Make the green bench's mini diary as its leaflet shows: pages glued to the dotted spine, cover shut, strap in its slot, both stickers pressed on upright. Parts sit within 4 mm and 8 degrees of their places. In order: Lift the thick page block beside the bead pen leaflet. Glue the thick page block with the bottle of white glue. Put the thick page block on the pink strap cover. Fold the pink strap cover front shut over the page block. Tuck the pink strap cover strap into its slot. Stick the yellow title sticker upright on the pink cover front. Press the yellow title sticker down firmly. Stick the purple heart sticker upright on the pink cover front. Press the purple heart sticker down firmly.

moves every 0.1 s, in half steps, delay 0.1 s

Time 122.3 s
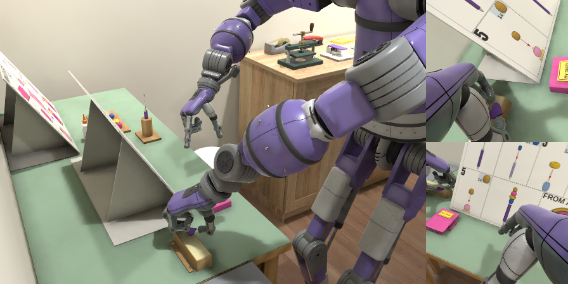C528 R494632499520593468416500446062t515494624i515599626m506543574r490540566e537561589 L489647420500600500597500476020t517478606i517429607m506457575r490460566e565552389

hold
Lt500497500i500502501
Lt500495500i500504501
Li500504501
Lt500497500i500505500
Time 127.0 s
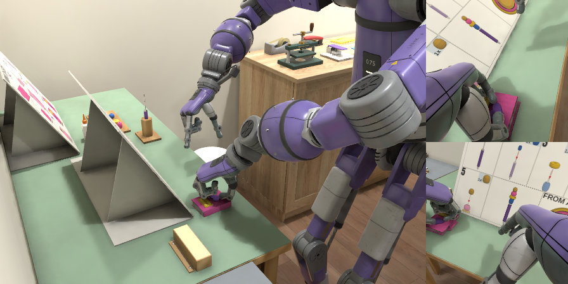C528 R494632499520593468416500446062t515494624i515599626m506543574r490540566e537561589 L502650454500600500598500478009t518470606i518437607m507455564r490458558e566566396

L500502500t500502500i500498500
Lt500503500i500497500
Lt500503500i500497500
Lt500503500i499496500
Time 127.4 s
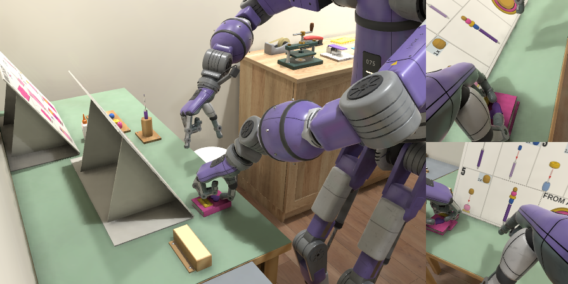C528 R494632499520593468416500446062t515494624i515599626m506543574r490540566e537561589 L502651454500600500598500478013t518473606i518435607m507455564r490458558e566566396

Li499496500
hold
Li500497501
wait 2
L503492499i500499501
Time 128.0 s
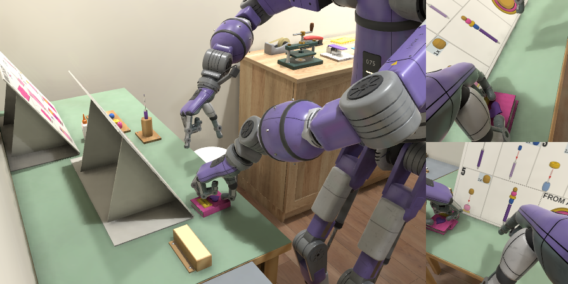C528 R494632499520593468416500446062t515494624i515599626m506543574r490540566e537561589 L502650454500600500598500478017t518475606i518431607m507455564r490458558e566566396

L507484498
L518488498i500501500m500501503r500501503
L527498495m500500506r500501505
L525506494t499500500m500501507r500501506
